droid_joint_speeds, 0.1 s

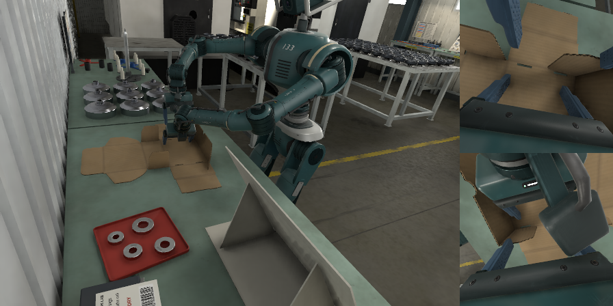R joints 83 33 -97 91 85 -80 -28, 480 -135 942, -2 1 -100, 100 -6 -2, 98. L joints 62 9 -84 64 92 -53 -50, 497 -94 868, -3 -59 -81, -100 6 0, 100. Torso joints 464. Base. Camera 810 991 1454, -41 -77 -49, -90 42 9

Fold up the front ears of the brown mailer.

[-0.01, -0.06, 0.02, -0.15, 0.02, 0.00, -0.10, 0.11, 0.00, 0.00, 0.00, 0.01, 0.00, 0.00, 0.01, 0.09, 0.000, 0.000, 0.000, 0.00]
